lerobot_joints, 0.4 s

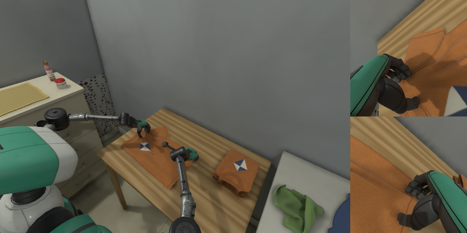R joints 100 47 -88 91 55 -60 54, 682 -190 17, 5 1 -100, 100 -1 5, 46, tips 15 16 124, 21 77 125, 4 77 125, -13 77 122, -28 79 109. L joints 108 42 -99 89 58 -56 59, 686 158 17, 5 -2 -100, -100 0 -5, 46, tips 15 -16 124, 21 -77 125, 4 -77 125, -13 -77 122, -27 -79 109. Torso joints 127. Base. Camera 165 -473 812, 63 46 -63, 61 -79 3
{"right_j1.pos": 100.0, "right_j2.pos": 46.6, "right_j3.pos": -87.9, "right_j4.pos": 90.5, "right_j5.pos": 54.9, "right_j6.pos": -59.8, "right_j7.pos": 53.7, "right_grip.pos": 47, "right_thumb_x.pos": 14.9, "right_thumb_y.pos": 16.5, "right_thumb_z.pos": 124.0, "right_index_x.pos": 20.8, "right_index_y.pos": 76.7, "right_index_z.pos": 125.0, "right_middle_x.pos": 4.4, "right_middle_y.pos": 77.2, "right_middle_z.pos": 124.8, "right_ring_x.pos": -12.7, "right_ring_y.pos": 76.8, "right_ring_z.pos": 121.7, "right_little_x.pos": -27.7, "right_little_y.pos": 79.0, "right_little_z.pos": 109.4, "left_j1.pos": 108.2, "left_j2.pos": 41.9, "left_j3.pos": -99.0, "left_j4.pos": 89.0, "left_j5.pos": 57.9, "left_j6.pos": -56.4, "left_j7.pos": 59.5, "left_grip.pos": 48, "left_thumb_x.pos": 14.9, "left_thumb_y.pos": -16.0, "left_thumb_z.pos": 124.3, "left_index_x.pos": 21.3, "left_index_y.pos": -77.0, "left_index_z.pos": 125.3, "left_middle_x.pos": 4.2, "left_middle_y.pos": -77.4, "left_middle_z.pos": 124.8, "left_ring_x.pos": -12.5, "left_ring_y.pos": -77.2, "left_ring_z.pos": 121.8, "left_little_x.pos": -27.2, "left_little_y.pos": -78.6, "left_little_z.pos": 108.8, "t1.pos": 127.1, "forward.pos": 0.0, "left.pos": 0.0, "turn_left.pos": 0.0}

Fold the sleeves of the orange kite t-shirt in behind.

{"right_j1.pos": 99.9, "right_j2.pos": 46.7, "right_j3.pos": -88.0, "right_j4.pos": 90.7, "right_j5.pos": 54.5, "right_j6.pos": -59.7, "right_j7.pos": 54.0, "right_grip.pos": 23, "right_thumb_x.pos": 15.6, "right_thumb_y.pos": 32.2, "right_thumb_z.pos": 122.2, "right_index_x.pos": 20.8, "right_index_y.pos": 68.7, "right_index_z.pos": 124.0, "right_middle_x.pos": 4.4, "right_middle_y.pos": 71.5, "right_middle_z.pos": 124.6, "right_ring_x.pos": -12.6, "right_ring_y.pos": 68.8, "right_ring_z.pos": 121.7, "right_little_x.pos": -27.7, "right_little_y.pos": 70.8, "right_little_z.pos": 109.4, "left_j1.pos": 108.1, "left_j2.pos": 42.0, "left_j3.pos": -99.1, "left_j4.pos": 89.2, "left_j5.pos": 57.6, "left_j6.pos": -56.2, "left_j7.pos": 59.7, "left_grip.pos": 24, "left_thumb_x.pos": 15.7, "left_thumb_y.pos": -31.9, "left_thumb_z.pos": 122.4, "left_index_x.pos": 20.3, "left_index_y.pos": -69.0, "left_index_z.pos": 124.3, "left_middle_x.pos": 4.2, "left_middle_y.pos": -71.7, "left_middle_z.pos": 124.8, "left_ring_x.pos": -12.5, "left_ring_y.pos": -68.8, "left_ring_z.pos": 121.8, "left_little_x.pos": -27.2, "left_little_y.pos": -70.4, "left_little_z.pos": 108.8, "t1.pos": 126.9, "forward.pos": -0.1, "left.pos": 0.0, "turn_left.pos": 0.0}
